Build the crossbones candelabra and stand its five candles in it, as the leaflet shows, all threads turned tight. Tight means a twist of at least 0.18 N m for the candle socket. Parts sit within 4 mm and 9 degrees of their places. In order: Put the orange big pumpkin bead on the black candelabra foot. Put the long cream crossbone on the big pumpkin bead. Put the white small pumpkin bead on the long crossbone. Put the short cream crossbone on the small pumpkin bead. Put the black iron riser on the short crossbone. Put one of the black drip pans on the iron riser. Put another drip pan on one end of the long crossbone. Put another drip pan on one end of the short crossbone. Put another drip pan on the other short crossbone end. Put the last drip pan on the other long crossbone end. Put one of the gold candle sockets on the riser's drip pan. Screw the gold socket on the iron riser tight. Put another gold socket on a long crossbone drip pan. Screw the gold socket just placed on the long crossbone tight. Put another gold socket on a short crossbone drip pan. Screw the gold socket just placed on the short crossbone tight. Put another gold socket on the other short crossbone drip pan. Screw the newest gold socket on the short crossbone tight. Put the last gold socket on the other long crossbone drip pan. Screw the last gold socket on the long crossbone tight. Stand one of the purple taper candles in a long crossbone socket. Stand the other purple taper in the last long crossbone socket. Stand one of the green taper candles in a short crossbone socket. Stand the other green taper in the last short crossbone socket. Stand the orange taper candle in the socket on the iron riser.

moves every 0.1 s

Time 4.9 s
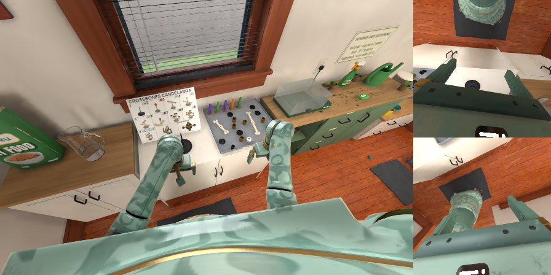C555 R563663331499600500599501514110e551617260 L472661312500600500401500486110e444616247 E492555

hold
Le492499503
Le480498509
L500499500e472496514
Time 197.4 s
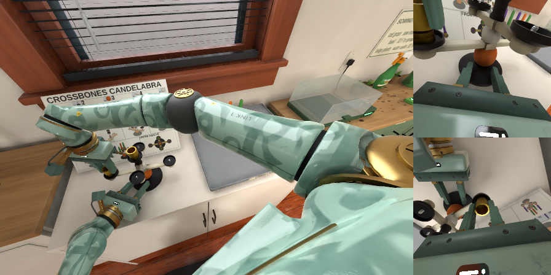C547 R419617319500600500402500519029e491555317 L440637318528530591596500471041e425616196 E463548

R500500501499551500500
R500500501499551500500e501509499
R500500501499551500500
R500500501499551500500
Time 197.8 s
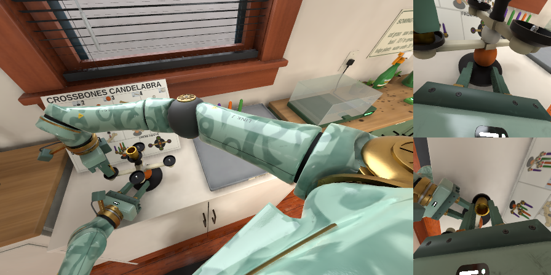C547 R419617319500600500443500582029e491558316 L440637318528530591596500471041e425616196 E463548

R500500501499551500500
R500500501499551500500
R500500501499548500500
R500500502499530500500
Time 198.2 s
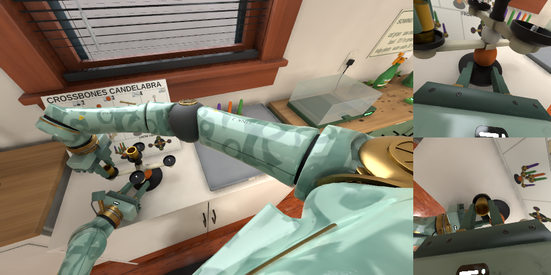C547 R419617319500600501515499599029e491560316 L440637318528530591596500471041e425616196 E463548

hold
hold
hold
R500500502499500500510
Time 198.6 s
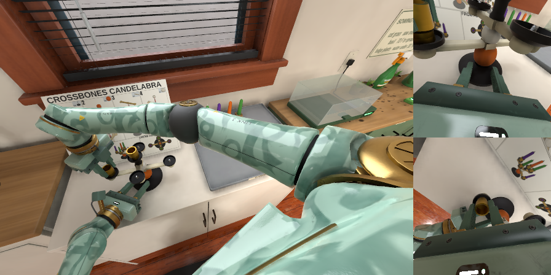C547 R419617319500600500524500597029e491561316 L440637318528530591596500471041e425616196 E463548

hold
hold
hold
R499500500500487500500
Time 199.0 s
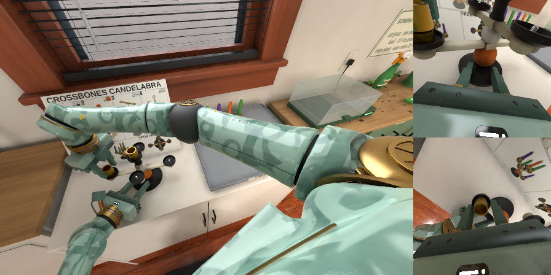C547 R419617319500600500525500597039e491560315 L440637318528530591596500471041e425616196 E463548

R500501500500465500500
R500501500501451501500
R500500500501447501500
R500500501501446500500
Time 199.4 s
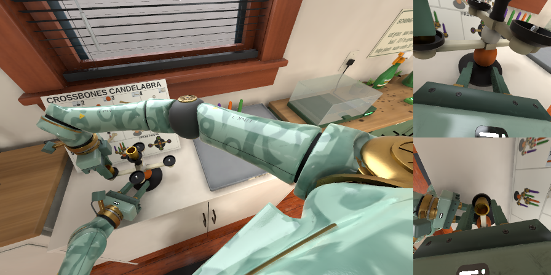C547 R419617319499600500452500588039e491558317 L440637318528530591596500471041e425616196 E463548

R499500501500445500500
R499500500500446500500
R500500500501446500500
R500500500501446500500
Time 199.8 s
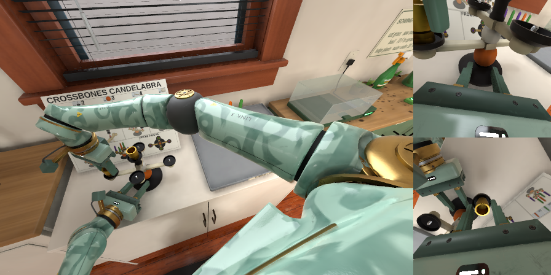C547 R419617319500600500403500523039e491555317 L440637318528530591596500471041e425616196 E463548

R500500501500446500500
R500500501500446500500
R500501501500446501500e500499501
R500501501501446501500
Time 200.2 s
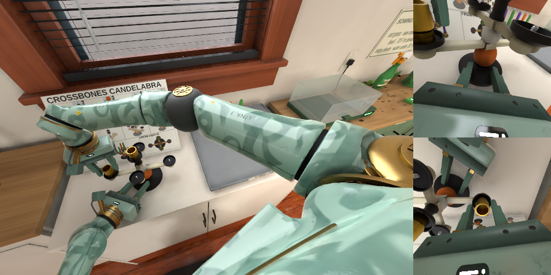C547 R419617319500600500417500445039e491553317 L440637318528530591596500471041e425616196 E463548

R500500501501446500500
R499500501501446500500
R499500500500446500500
R500500500500446500500
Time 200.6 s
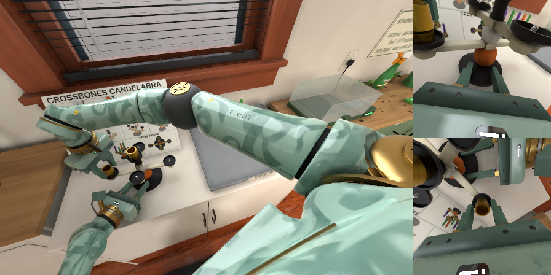C547 R419617319500600500484500401039e490551317 L440637318528530591596500471041e425616196 E463548

R500500501500446501500
R500500501500446501500
R500500501501446500500
R500501500501445500500
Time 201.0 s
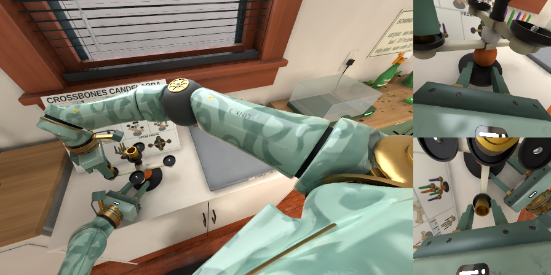C547 R419617319500600500562500421039e490549317 L440637318528530591596500471041e425616196 E463548

R499501500500445500500
R500500501500446500500
R500500501500446500500
R500500500500446500500
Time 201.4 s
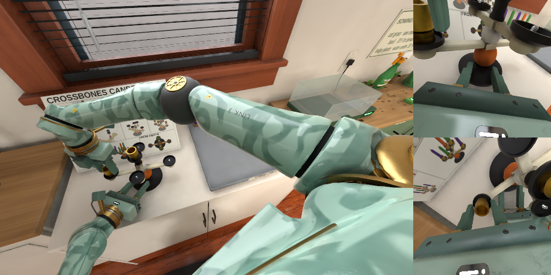C547 R419617319500600500600500493039e489547316 L440637318528530591596500471041e425616196 E463548

R500500500501446501500
R500500501501446501500
R500500501500446500500
R499501500500458500500
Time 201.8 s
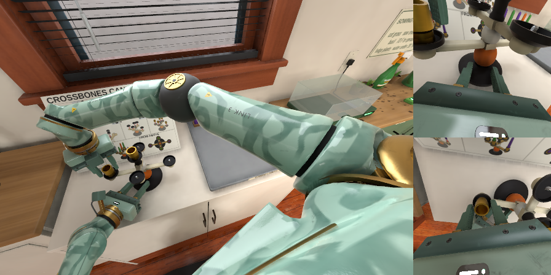C547 R419617319500600500580500560039e489546316 L440637318528530591596500471041e425616196 E463548

R499501501500480500500
R500500501
Re501503501
hold
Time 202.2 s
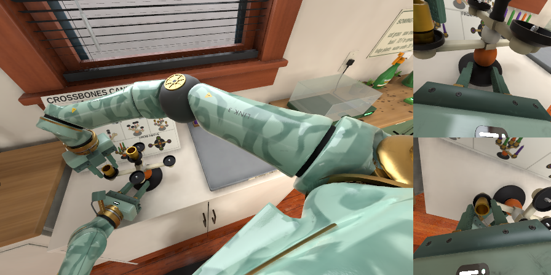C547 R419617319500600500568500573039e489546316 L440637318528530591596500471041e425616196 E463548

R500501501
hold
R500500500500500500462
hold
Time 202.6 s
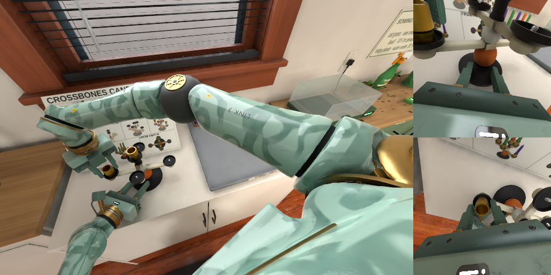C547 R419617319500600500568500573029e489547316 L440637318528530591596500471041e425616196 E463548

R500501501
hold
R500501501500512500500
R500501501500533500500
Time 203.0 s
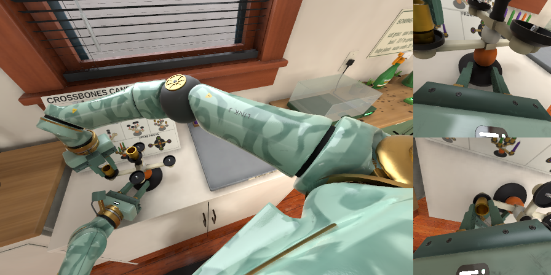C547 R419617319500600500578500563029e489547317 L440637318528530591596500471041e425616196 E463548

R500501501499547500500
R500501501499551500500
R500501501499552500500
R500501501499552500500
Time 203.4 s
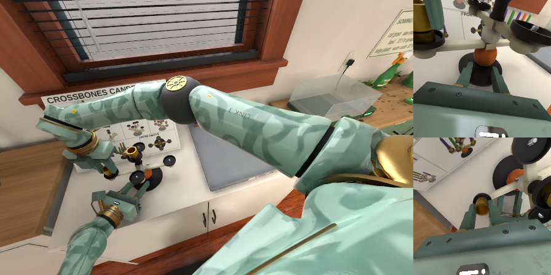C547 R419617319500600501600500490029e490548317 L440637318528530591596500471041e425616196 E463548

R500501501498551500500
R500501501498551500500
R500501502499552500500
R500501502499552500500
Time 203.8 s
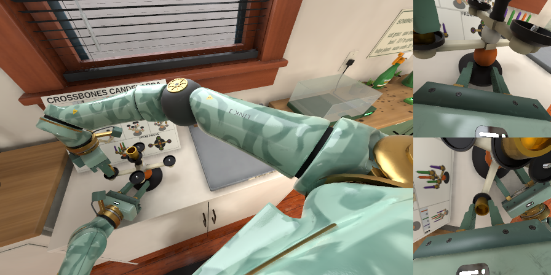C547 R419617319500600500564500423029e490549317 L440637318528530591596500471041e425616196 E463548

R501500501499552500500e501507502
R501500501499552499500
R501500501499552499500
R501500501499552500500
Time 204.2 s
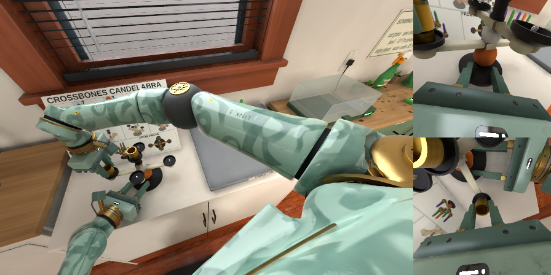C547 R419617319500600501490501400029e490551317 L440637318528530591596500471041e425616196 E463548

R501500501499552500500
R501500501498552500500
R501500501498552500500
R501500501499552499500
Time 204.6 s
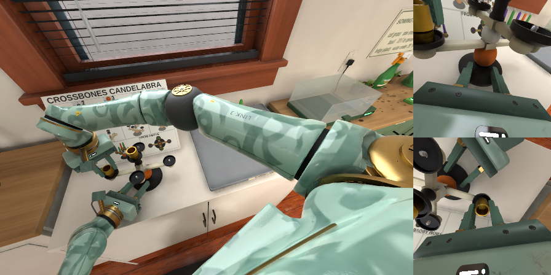C547 R419617319500600500423500436030e490552317 L440637318528530591596500471041e425616196 E463548

R500500502499553500500
R500501502499553500500
R500501501499552500500
R500501501499552500500
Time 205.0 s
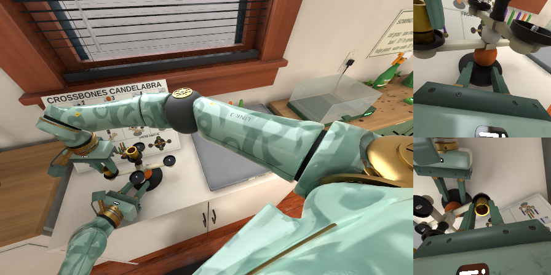C547 R419617319500600501400500500029e490554316 L440637318528530591596500471041e425616196 E463548

R500500501499552501500e503509502
R500500501499553501500
R500501501499552500500
R500501501500552500500
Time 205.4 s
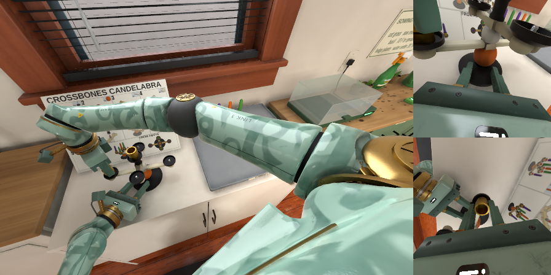C547 R419617319500600500437500577030e491557316 L440637318528530591596500471041e425616196 E463548

R500500501500541500500
R500500501500520500500
hold
hold
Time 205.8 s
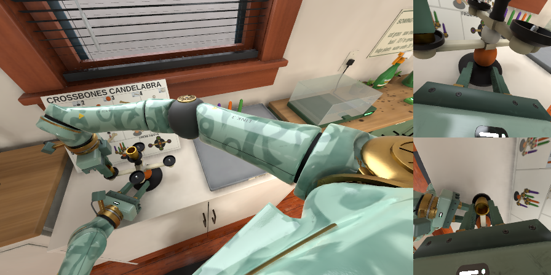C547 R419617319500600500460500592029e491558316 L440637318528530591596500471041e425616196 E463548

hold
hold
R499500501499517500500
R499500501499530500500
R500501501500522500500
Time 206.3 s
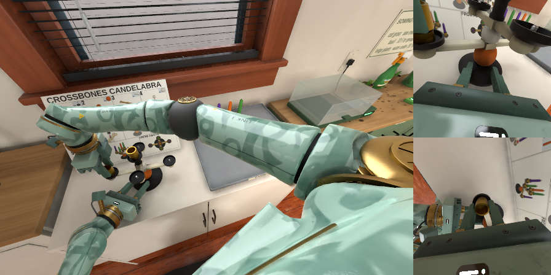C547 R419617319500600500485500599030e491559316 L440637318528530591596500471041e425616196 E463548

R500501501500508500500
R500501501500502500500
hold
hold
R500501501500500500517
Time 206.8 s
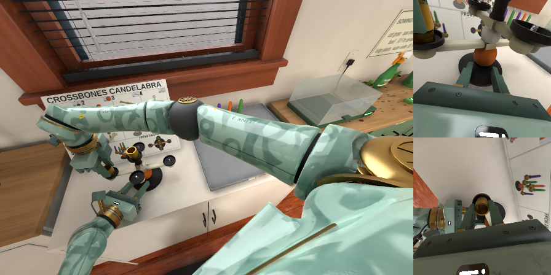C547 R419617319500600500488500599029e491559316 L440637318528530591596500471041e425616196 E463548

hold
hold
hold
R500495501
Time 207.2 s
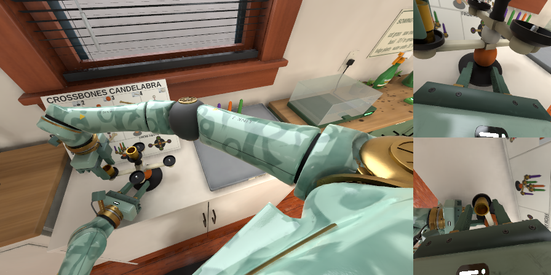C547 R419617319500600500488500599046e491559316 L440637318528530591596500471041e425616196 E463548

R500487501
R501474502500499500500
R504460503500497500500
R511454507500493500500
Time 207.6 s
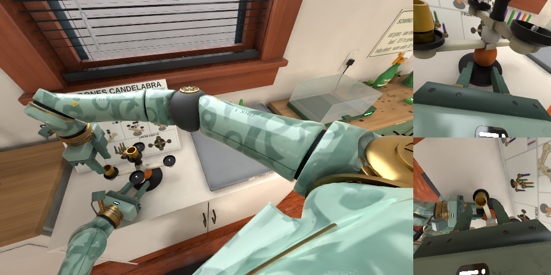C547 R420606319499600500486500599046e492553319 L440637318528530591596500471041e425616196 E463548

R520456512500488500500
R530466517499481500500
R540480523500475499500
R546490526500472499500
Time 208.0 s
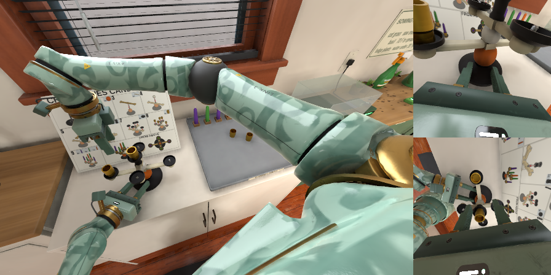C547 R432591326499600500460499592046e505543331 L440637318528530591596500471041e425616196 E463548

R549495527500470499500e547497528
R549499527500470499500e549499524
R549503527500470499500
R548507527500470499500
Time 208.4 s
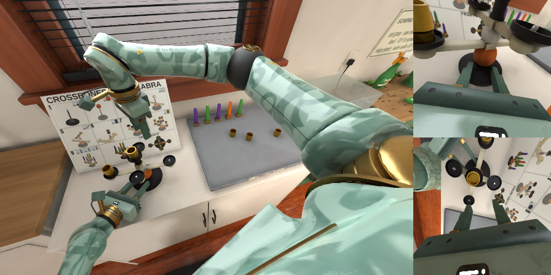C547 R451590336499600500428499570046e526542341 L440636318528530591596500471041e425616196 E463548

R548511527500470500500
R548514526500471500500
R547516526500471499500
R546517526500472499500
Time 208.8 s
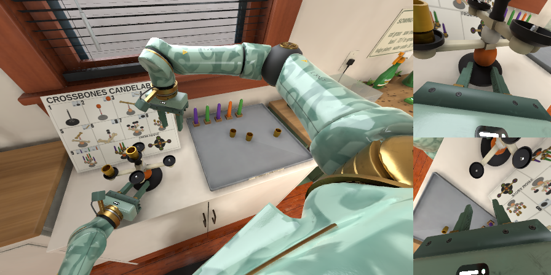C547 R475595348499600500403499526046e547542345 L440636318528530591596500471041e425616196 E463548

R546517526501472499500
R546517525501471499500
R546516525500471500500
R546517526500472500500
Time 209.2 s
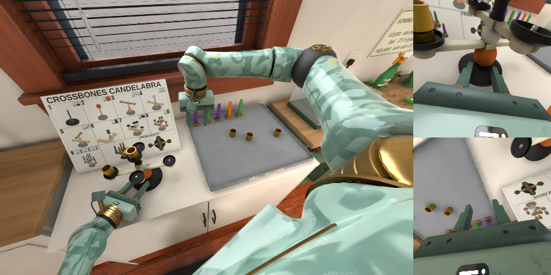C547 R496603359499600500402499482046e566543343 L440636318528530591596500471041e425616196 E463548

R546517526501472499500
R545517526501472499500
R545517526500471499500
R545516525500472500500
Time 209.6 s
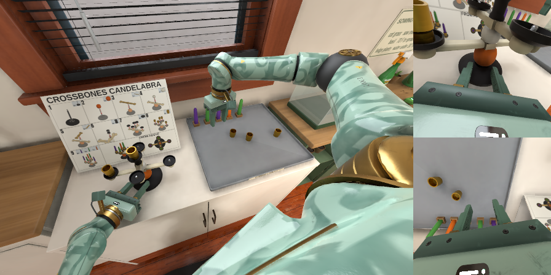C547 R516610370500600499418500443046e580544339 L440636318528530591596500471041e425616196 E463548

R543515523501474500500
R536518519501478499500
R525523515500483499500
R515524510500490500500
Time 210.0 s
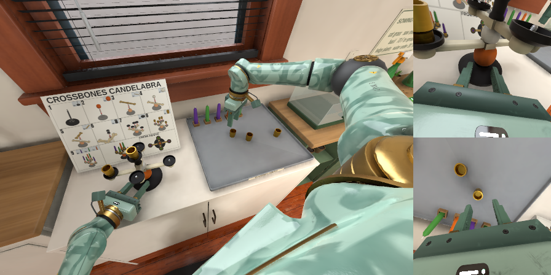C547 R531617377500600499439499420046e587546336 L440636318528530591596500471041e425616196 E463548

R507520504501496500500
R502513501
R499508501500499500500
R499505501
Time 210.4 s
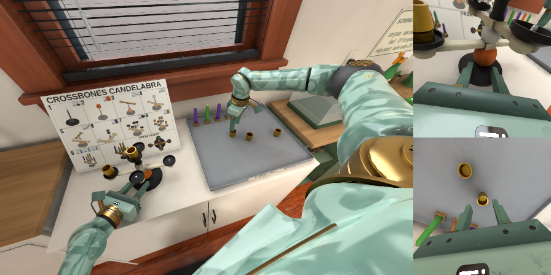C547 R534625379500600500445500416046e587548336 L440636318528530591596500471041e425616196 E463548

hold
hold
hold
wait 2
R499506500
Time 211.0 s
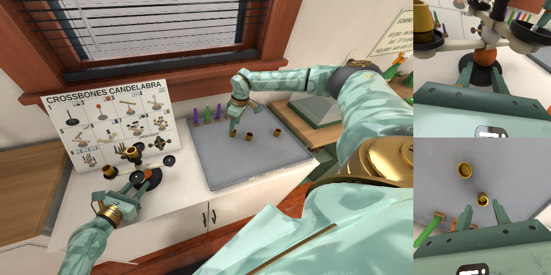C547 R534625379500600500445500416046e587548336 L440636318528530591596500471041e425616196 E463548

R499513500
R499518500
R499520500
R499517500
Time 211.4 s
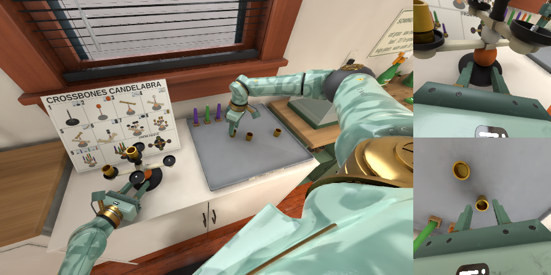C547 R533632379500600499445499416046e585551336 L440636318528530591596500471041e425616196 E463548

R499511501
R499507501
R500505500
R500503500
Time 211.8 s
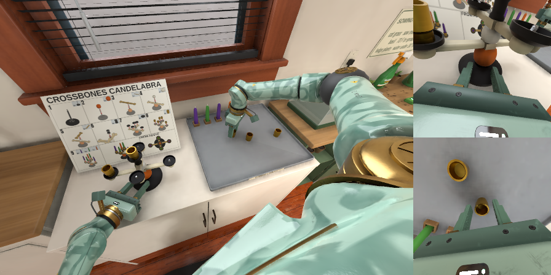C547 R533636379500600500445500416046e584552336 L440636318528530591596500471041e425616196 E463548

hold
hold
R500500501500500500478
hold
